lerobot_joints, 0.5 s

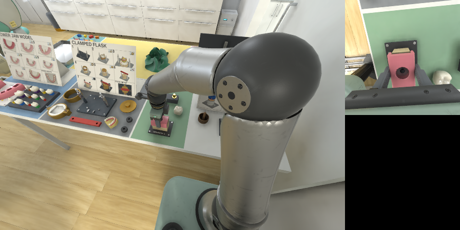R joints -39 17 7 115 -2 48 136, 352 309 71, 0 1 -100, 100 1 0, 55. Torso joints 452. Camera 5 166 606, 59 13 -80, 22 -98 0
{"j1.pos": -39.0, "j2.pos": 16.6, "j3.pos": 6.6, "j4.pos": 115.3, "j5.pos": -2.5, "j6.pos": 47.8, "j7.pos": 136.1, "grip.pos": 50, "t1.pos": 452.3}

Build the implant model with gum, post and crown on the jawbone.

{"j1.pos": -39.1, "j2.pos": 17.9, "j3.pos": 6.4, "j4.pos": 116.1, "j5.pos": -2.7, "j6.pos": 45.8, "j7.pos": 136.3, "grip.pos": 38, "t1.pos": 452.3}
